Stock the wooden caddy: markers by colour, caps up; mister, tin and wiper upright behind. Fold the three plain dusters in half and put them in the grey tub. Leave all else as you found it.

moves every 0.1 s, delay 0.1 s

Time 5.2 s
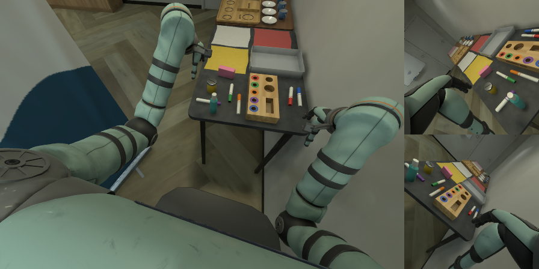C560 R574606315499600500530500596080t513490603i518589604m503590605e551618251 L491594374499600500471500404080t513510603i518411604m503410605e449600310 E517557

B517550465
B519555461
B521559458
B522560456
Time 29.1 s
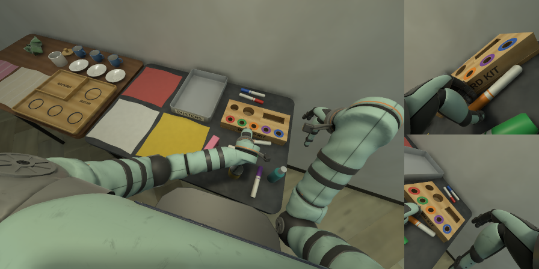C560 R575606315500600500530500596080t513490603i518589604m503590605e554618250 L544660335513597520486522403026t513480605i518441605m503442605e462614286 E517557

hold
hold
Lt500495500i500503501m500504500
Lt500494500m500506500
Lt500494500i500504500
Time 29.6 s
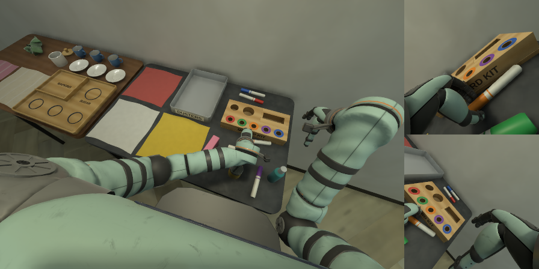C560 R575606315500600500530500596080t513490603i518589604m503590605e554618250 L544660335513597521486522404025t513480605i518442605m503442606e462614286 E517557

Lt500494500i500507500m500506500
Lt500493500i500507500m500506500
Lt500493500i500506500m500504500
Lt500495499i499502499m500502499
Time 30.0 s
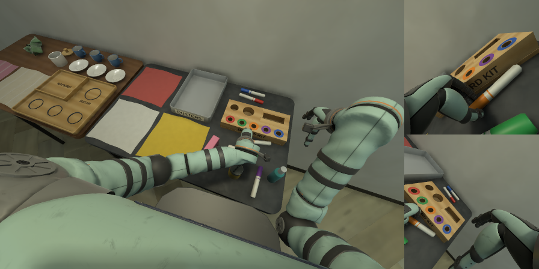C560 R575606315500600500530500596080t513490603i518589604m503590605e554618249 L544660335513597519486521403016t512477605i518448606m503448606e462614286 E517557

Lt501490497i499505498m500503498
L499501500500500500500t501484495i499508497m500505497
Lt502482494i500509496
Lt501484495m501506498
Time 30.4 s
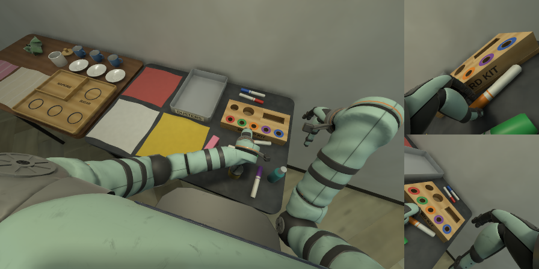C560 R575606315500600500530500596080t513490603i518589604m503590605e554618249 L544660335513597519485521403014t512475605i518449606m503449606e462614286 E517557

hold
Li499509497
hold
hold
L499497500
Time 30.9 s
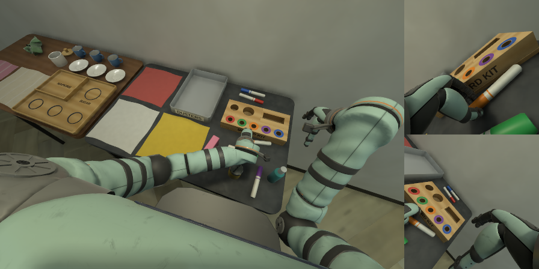C560 R575606315500600500530500596080t513490603i518589604m503590605e554618249 L544660335513597519486521403013t513475605i518449605m504449606e462614286 E517557

L498493499
L498488497
L498485496
L498482496
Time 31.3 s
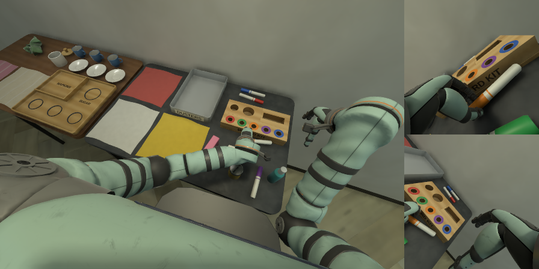C560 R575606315500600500530500596080t513490603i518589604m503590605e554618249 L543657334513597519485521403013t513475605i518449605m504448606e461614285 E517557

L498480496
L498480497
L499480498e500500501
L499481498e501499502
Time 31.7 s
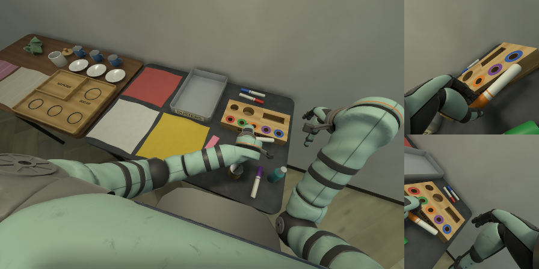C560 R575606315500600500530500596080t513490603i518589604m503590605e554618249 L542650333513597519485521403013t513475605i518449605m504448606e460615284 E517557

L499483498
L499486498
L499489498
L499493499
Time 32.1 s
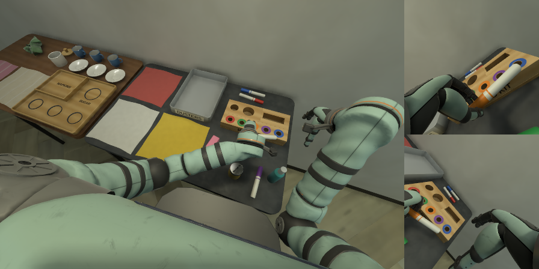C560 R575606315500600500530500596080t513490603i518589604m503590605e554618249 L542643333513597519485521403013t513475605i518449605m504448606e461615284 E517557

L499497499
hold
hold
L500497500502502501500
L500496500504504502500
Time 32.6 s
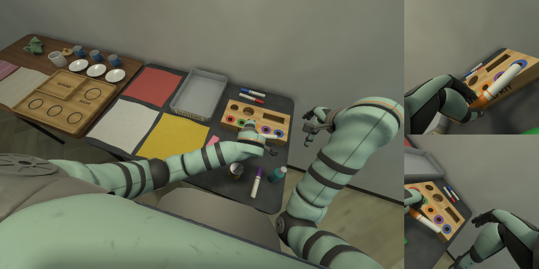C560 R575606315500600500530500596080t513490603i518589604m503590605e554618249 L542642333513597519486521403013t513475605i518449605m504448606e461615283 E517557

L500495500506505502500
L501495500508507503500
L502494501509508504500
L502493501510509504500
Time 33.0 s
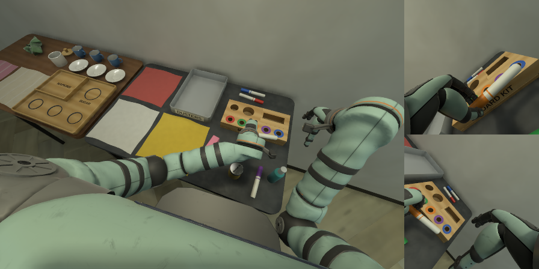C560 R575606315500600500530500596080t513490603i518589604m503590605e554618249 L543640333511596527477529407013t513475605i518449605m504448606e459615286 E517557

L501493501510510505500
L501493502511510505500
L502493501511510505500e492492517
L501493501511511505500
